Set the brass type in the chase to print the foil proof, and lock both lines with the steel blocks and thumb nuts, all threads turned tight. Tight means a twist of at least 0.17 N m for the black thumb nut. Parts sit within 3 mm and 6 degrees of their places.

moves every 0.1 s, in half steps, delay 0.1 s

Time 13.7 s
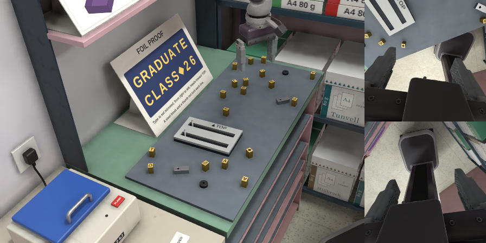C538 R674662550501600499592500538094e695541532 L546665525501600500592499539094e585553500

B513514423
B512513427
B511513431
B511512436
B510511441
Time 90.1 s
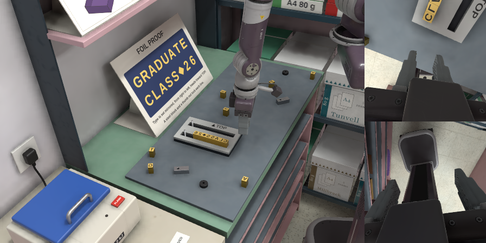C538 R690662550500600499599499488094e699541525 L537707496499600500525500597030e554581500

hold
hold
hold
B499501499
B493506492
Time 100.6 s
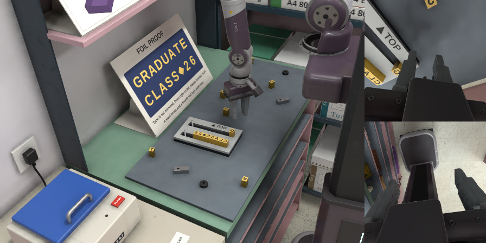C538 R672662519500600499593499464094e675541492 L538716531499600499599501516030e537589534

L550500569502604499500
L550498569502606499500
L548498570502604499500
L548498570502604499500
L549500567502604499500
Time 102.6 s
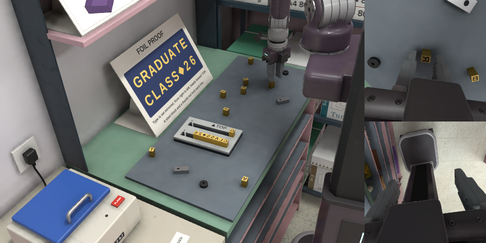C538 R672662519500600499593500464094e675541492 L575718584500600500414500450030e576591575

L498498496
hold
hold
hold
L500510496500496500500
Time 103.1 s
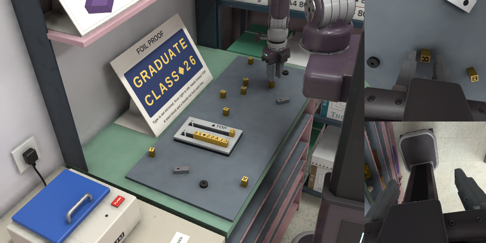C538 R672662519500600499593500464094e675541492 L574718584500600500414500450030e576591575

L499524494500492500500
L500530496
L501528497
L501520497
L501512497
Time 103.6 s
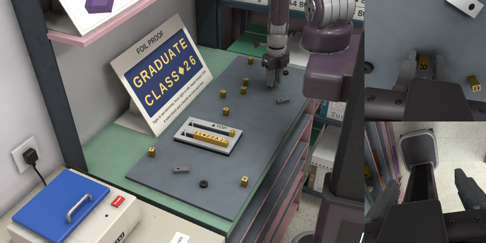C538 R672662519500600499593500464094e675541492 L574725583501600499415500447030e576599575

hold
hold
L500498500
L500498500500500500470
hold
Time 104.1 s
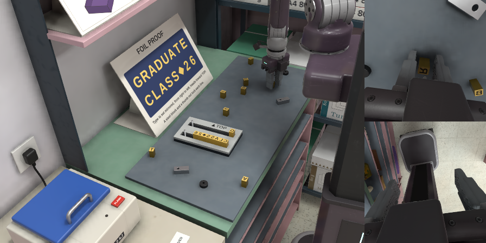C538 R672662519500600499593500464094e675541492 L574727583500600500415500447030e575600575

L501498497
hold
hold
hold
L501484497
L500466496
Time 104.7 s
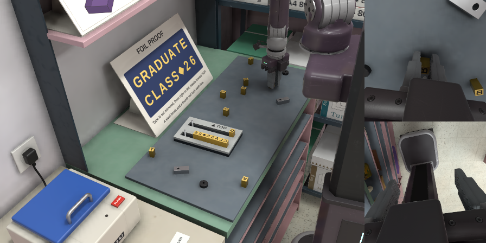C538 R672662519500600499593499464094e675541492 L574725583500600500415500447017e575599575

L500444496500496500500
L498432490500490500500
L485452472500466500500
L470478455500438500500
L456492439500414500500
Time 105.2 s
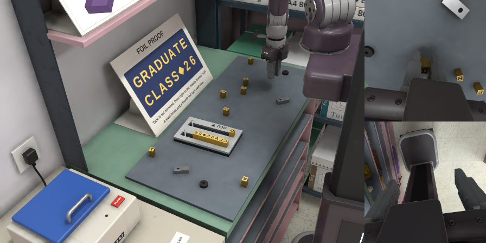C538 R672662519500600499593500464094e675541492 L572714580501600500427501432017e574587573

Re499500498 L447496430498398501500e456498444
L446498428498392501500
L447498430498390501500
Re499500498 L447496430500392500500e436498462
L447498425500390500500
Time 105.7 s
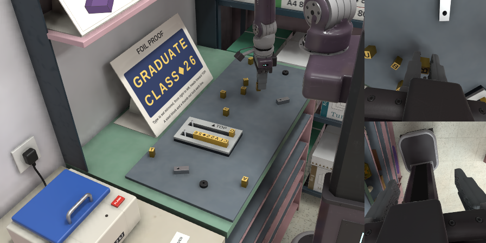C538 R672662519500600499593500464094e675541492 L556713560501600501525501403017e557586558

L445500426498390501500
L444498429498390501500
L447498425498390501500
L447498425498390501500
L448498427498390501500
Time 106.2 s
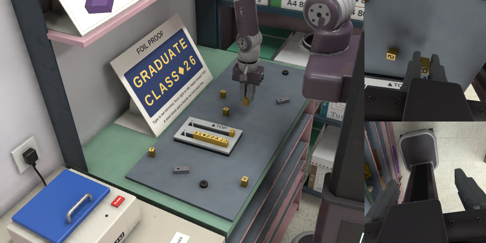C538 R672662519500600499593500464094e675541492 L541713540501600501596500472017e539586541

L445498426498390501500
L445498426498390501500
L446500428498390501500
L451504433498396501500
L453508438498404501500
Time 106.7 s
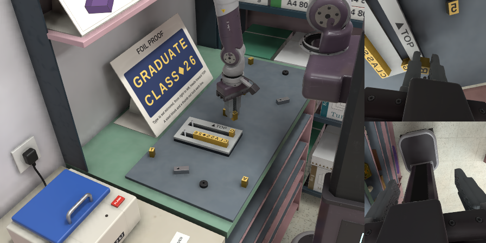C538 R672662519500600499593500464094e675541492 L526714521501600500574499567017e528587520

L469506457499434503500
L482504475501462502500
L493500490500482500500
hold
hold
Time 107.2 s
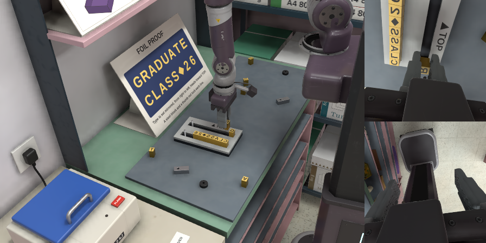C538 R672662518500600499593500464094e675541492 L521715514500600500546500589017e526588514

hold
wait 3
L503500501
hold
hold
hold
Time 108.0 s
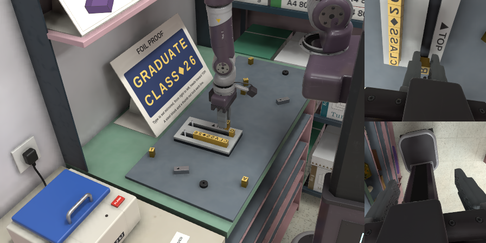C538 R672662519500600499593499464094e675541492 L521715515500600500546500589017e525588514

L502510499
L503524501
L503526501
L502522499
L504516498
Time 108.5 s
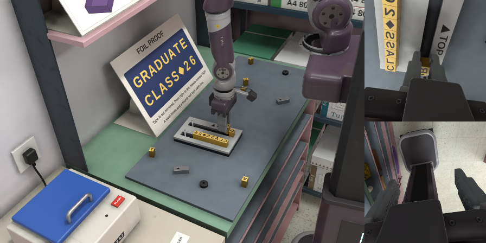C538 R672662519500600499593499464094e675541492 L522721515500600500546500589017e524594514

L504512498
L504508498
L504506500
hold
hold
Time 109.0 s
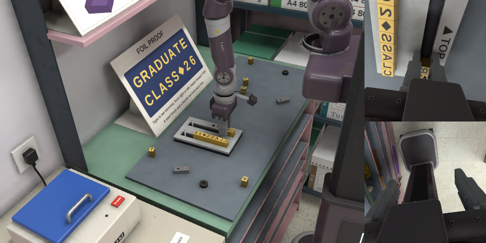C538 R672662518500600499593500464094e675541492 L522723514500600500546500589017e523596514

L502500499500500500513
hold
hold
hold
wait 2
L503482501
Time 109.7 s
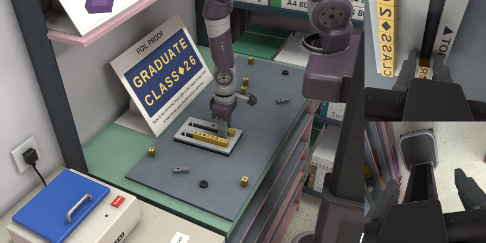C538 R672662519500600499593500464094e675541492 L522724514500600500546500589030e523596514

L504468503501502502500
L517466512500514500500
L532470527500530500500
L556480549500554500500
L578492567500574500500
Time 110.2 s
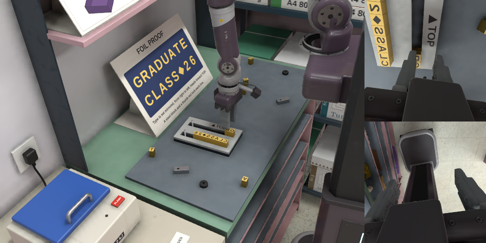C538 R672662518500600499593499464094e675541492 L529716520500600500566500575030e528589521

L589500577500586500500
L595500579500590500500
Re499500498 L596498581502590499500e571506613
L597500580501590497500
L597500580501592497500
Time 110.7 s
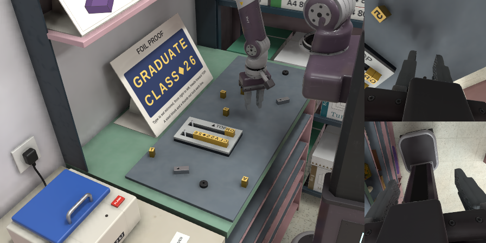C538 R672662519500600499593499464094e675541492 L553716542499600499600501502030e547590551

L595500579503590496500
L597498578503592496500
L596498576501590497500
L595498579501590497500
L593500580501590497500
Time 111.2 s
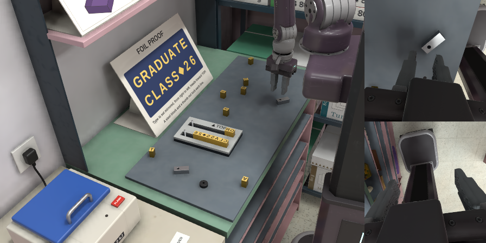C538 R672662519500600499593499464094e675541492 L579716563499600499568500426030e579589567

L593498580501590497500
Re499500498 L591498576502588499500e583502521
Re498500496 L582498570502582499500e570504527
Re500500496 L571500562502572499500e558506530
L570502560502570499500e554512521
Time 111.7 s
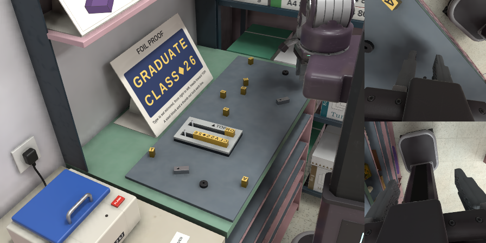C538 R672662519500600499593499464094e675541491 L602716583500600499496499400030e601590573

Re499500503 L578508563502574499500e554520512
L574508558502570499500e547526506
L550506541501548497500e529518504
L525504521501524497500
L511500508502510499500
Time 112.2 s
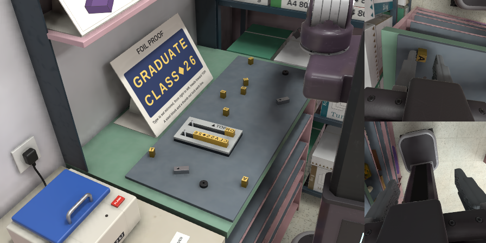C538 R672662519500600499593500464094e675541491 L617718595500600499448499415030e611595575

hold
hold
hold
hold
hold
L496498497
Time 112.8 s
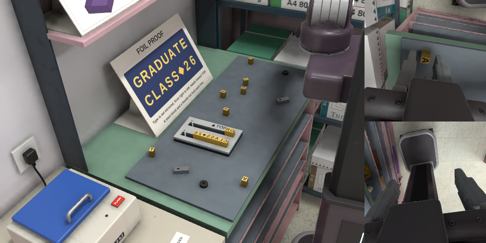C538 R672662519500600499593500464094e675541491 L618718596500600500447500415030e611595574

hold
hold
hold
L499510498
L498524496500498500500
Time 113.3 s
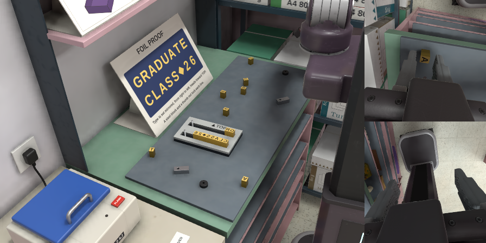C538 R672662519500600499593500464094e675541491 L617719596500600500447500415030e611596575

L498530496
L499530498
L499522498
L499512498
hold
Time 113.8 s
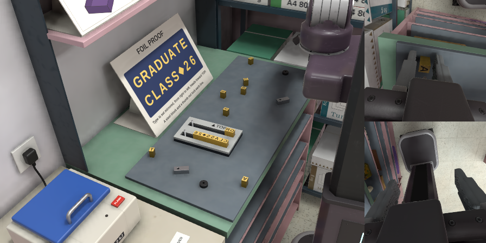C538 R672662519500600499593500464094e675541491 L617726596500600500448500415030e611602576

L501500497
L501498497500500500470
hold
hold
hold
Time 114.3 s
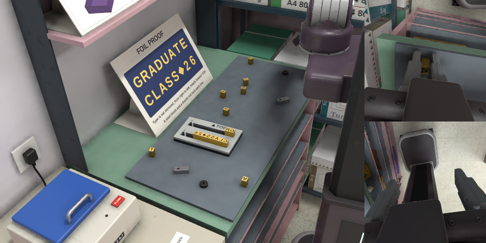C538 R672662519500600499593500464094e675541491 L617727595500600500448500415017e611602576

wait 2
L499484498
L499466498
L498444496500498500500
L492432493500494500500
L470450474500474500500
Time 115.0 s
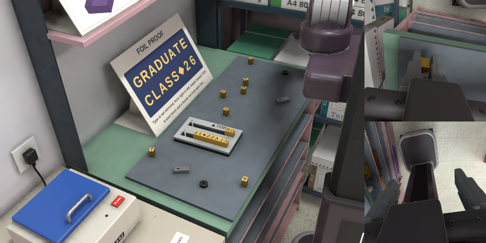C538 R672662519500600499593500464094e675541491 L616718595500600500449500414017e610596575

L448478456500452500500
L428494441500432500500
L411498429498420501500
Re499500498 L406498423498414501500e430490511
L408498422499414498500e421494511
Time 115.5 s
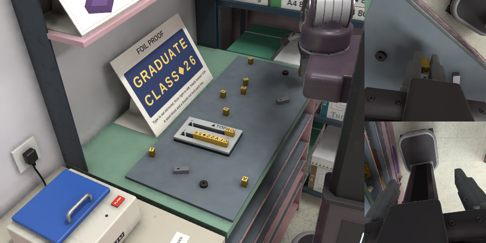C538 R672662519500600499593500464094e675541491 L599713582500600501503501400017e600587573

L408500422500414500500
L406500423498414501500
L406500423498414501500
L408500422499414503500
L408498422499414503500
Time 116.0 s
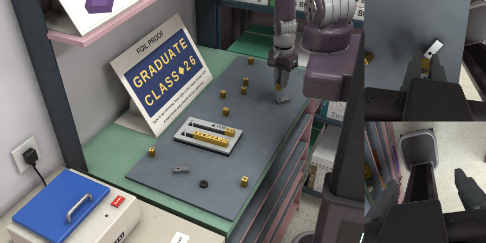C538 R672662519500600499593500464094e675541491 L571713559501600501580500439017e567587569

L408498422499412503500
L408498422498414501500
L406498423498414501500
L409498424497414504500
L409500424497414504500
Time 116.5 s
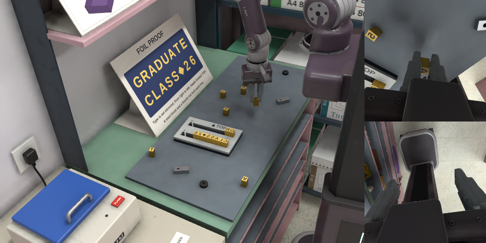C538 R672662519500600499593500464094e675541491 L546713539501600501599499517017e535587547

L410500425498414501500
L409500424498414501500
L412502426498418501500
L420506434498426501500
L443506454498446501500
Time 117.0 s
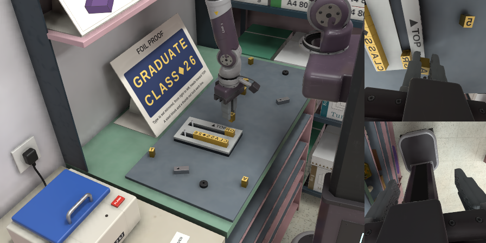C538 R672662518500600499593500464094e675541491 L522714520501600501559499581017e521587520

L468504475498468501500
L487502491
hold
hold
hold
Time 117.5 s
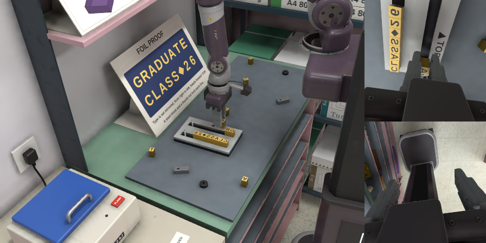C538 R672662519500600499593499464094e675541491 L518715516500600500547500588017e519588516

hold
hold
hold
L503498501
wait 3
L503512501
L504524500500498500500
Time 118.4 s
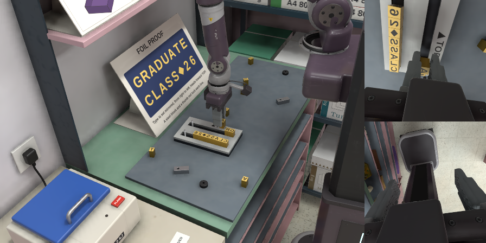C538 R672662519500600499593500464094e675541491 L518716516500600500547500588017e519589516

L504526500
L502522499
L504516498
L504512498
L504508498
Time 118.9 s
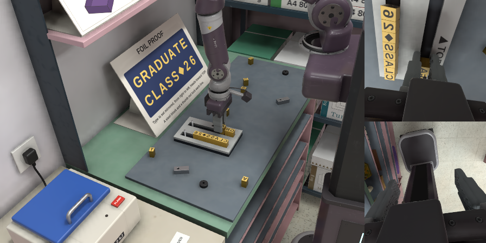C538 R672662519500600499593500464094e675541491 L518722516500600500546500589017e517595517

L504506498
hold
hold
hold
L503498501500500500513
hold
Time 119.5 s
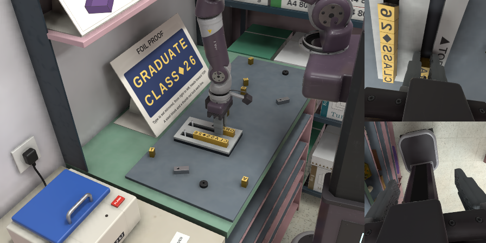C538 R672662519500600499593499464094e675541491 L518723516500600500546500589017e517596517

hold
hold
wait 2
L502484499
L502470504
L509466518501502502500
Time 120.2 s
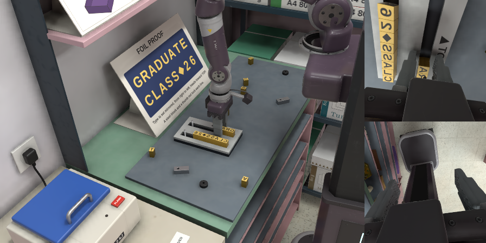C538 R672662519500600499593499464094e675541491 L519722516500600500546500589030e517595517

L515470537500504500500
L524480570500508500500
L532492600500510500500
L539500612500512500500
L541500615502512499500
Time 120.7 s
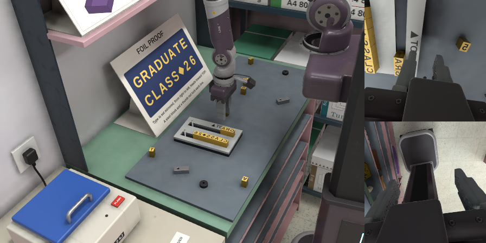C538 R672662518500600499593499464094e675541491 L524716534500600499552501586030e526589537

L540498614502512499500
L539498615502512499500
L539498615502512499500
L539498615502512499500
L536498618500512500500
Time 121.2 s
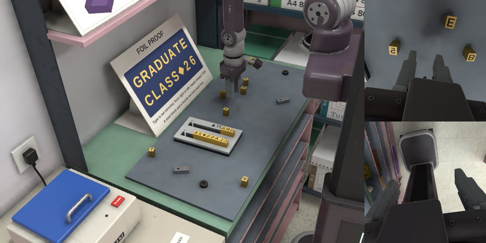C538 R672662519500600499593499464094e675541491 L535716565500600500561500579030e543590560

L536496618501512502500
L540496618503512501500
L541498615502512499500
L539498615502512499500
L539498615502512499500
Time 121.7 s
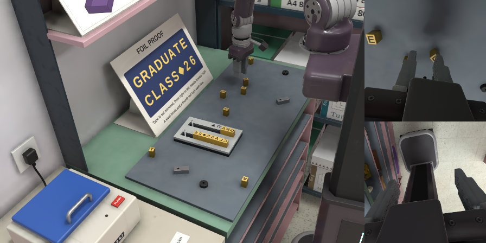C538 R672662519500600499593499464094e675541491 L545716596499600499569501572030e558595573

L539498615502512499500
L538500613502512499500
L536504609504512498500
L534506599504510498500
L524506570503508501500
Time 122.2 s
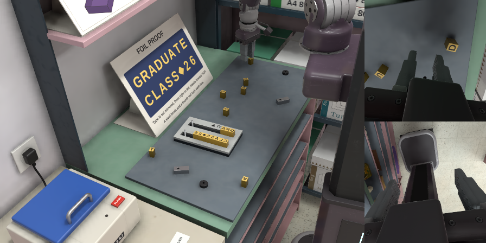C538 R672662519500600499593500464094e675541491 L555717627500600499577501564030e569612581

L514504540
L505502515
hold
hold
hold
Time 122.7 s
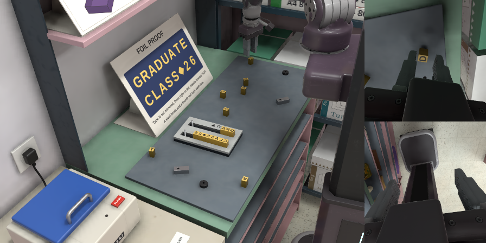C538 R672662519500600499593500464094e675541491 L558719635499600500579501562030e571618582

hold
hold
L500496496
hold
hold
hold
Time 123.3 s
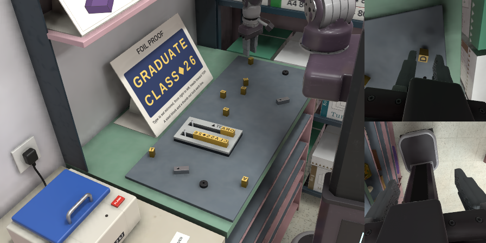C538 R672662519500600499593499464094e675541491 L558718635499600500579500562030e571618581

hold
L499510498
L498524496500502500500
L498530496
L499528498
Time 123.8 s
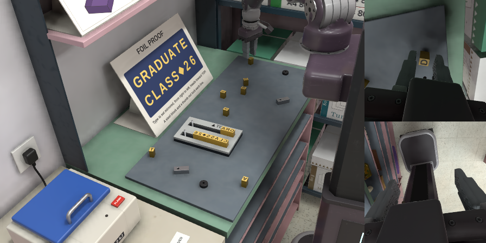C538 R672662519500600499593500464094e675541491 L557723635500600500579501561030e570623581

L501520497
L503512496
L501504497
L501500497
hold
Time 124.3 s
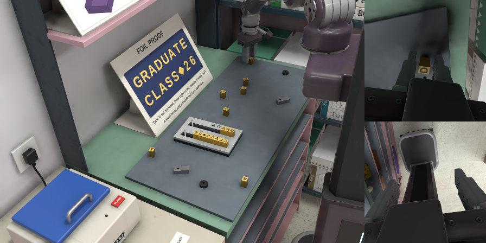C538 R672662519500600499593500464094e675541491 L557727635499600500579501561030e571627581

L501498497500500500470
hold
hold
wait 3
L501482497
L501464497
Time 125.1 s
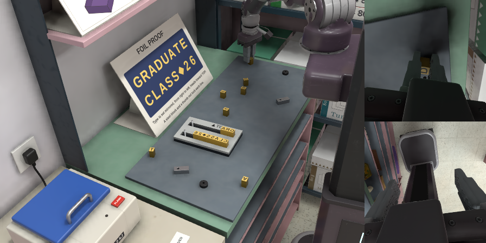C538 R672662519500600499593500464094e675541491 L557727635500600500579501561017e571628580

L502442495
L498430487500498500500
L488446459499496498500
L476474430499492498500
L466490401500490500500
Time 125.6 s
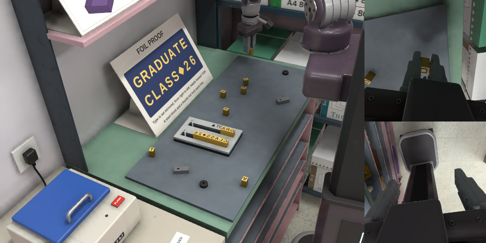C538 R672662519500600499593499464094e675541491 L556714631500600501578500562017e569610581

L461496384498488501500
L457498376497486499500
L457498376497488499500
L456498375498488501500
L457498376498486501500
